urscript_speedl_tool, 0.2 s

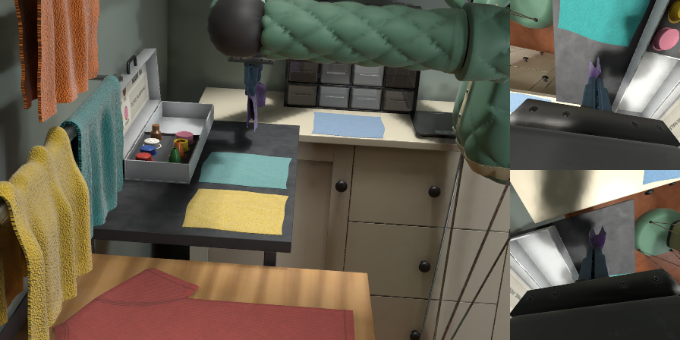R 26 561 2101, 0 100 0, 100 0 -10, 2. L 13 561 1961, 0 100 0, -99 0 10, 2. Base. Camera 708, 2 37 93, 100 -4 0

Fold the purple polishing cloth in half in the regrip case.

speedl(in_tool([0.000, -0.002, -0.004, 0.03, 0.01, 0.00]), a=5) # right
rq_move(248) # right
speedl(in_tool([-0.001, 0.004, -0.005, 0.00, 0.00, 0.00]), a=5) # left
rq_move(248) # left
set_base([0.000, 0.000, 0.00])
